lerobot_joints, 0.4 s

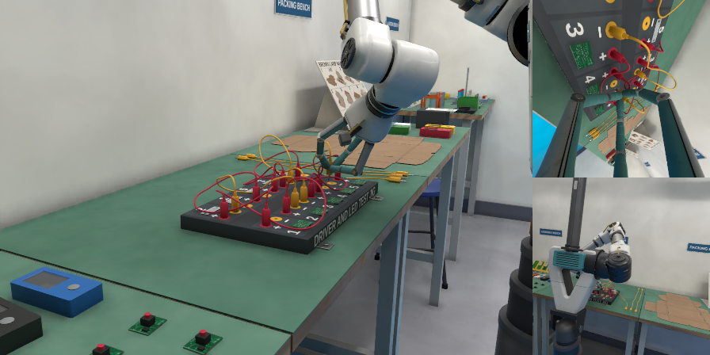R joints 128 -13 -117 113 -90 94 -21, 418 8 877, 55 -48 -68, 52 -43 74, 2, tips 0 -4 197, 8 3 198, -9 3 198. Torso joints 252. Base. Camera 107 947 1102, 42 -87 -25, -90 -44 1
{"j1.pos": 127.6, "j2.pos": -13.4, "j3.pos": -116.6, "j4.pos": 113.2, "j5.pos": -89.8, "j6.pos": 93.9, "j7.pos": -21.2, "grip.pos": 1, "thumb_x.pos": 0.0, "thumb_y.pos": -3.9, "thumb_z.pos": 197.2, "index_x.pos": 8.5, "index_y.pos": 2.9, "index_z.pos": 198.2, "middle_x.pos": -9.1, "middle_y.pos": 3.0, "middle_z.pos": 198.0, "t1.pos": 252.4, "forward.pos": 0.0, "left.pos": 0.0, "turn_left.pos": 0.0}

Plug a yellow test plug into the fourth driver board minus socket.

{"j1.pos": 127.1, "j2.pos": -14.3, "j3.pos": -117.6, "j4.pos": 113.0, "j5.pos": -90.4, "j6.pos": 92.8, "j7.pos": -20.5, "grip.pos": 0, "thumb_x.pos": 0.0, "thumb_y.pos": 1.1, "thumb_z.pos": 195.2, "index_x.pos": -4.5, "index_y.pos": -3.2, "index_z.pos": 193.2, "middle_x.pos": 3.9, "middle_y.pos": -2.0, "middle_z.pos": 193.0, "t1.pos": 253.3, "forward.pos": 0.0, "left.pos": 0.0, "turn_left.pos": 0.0}
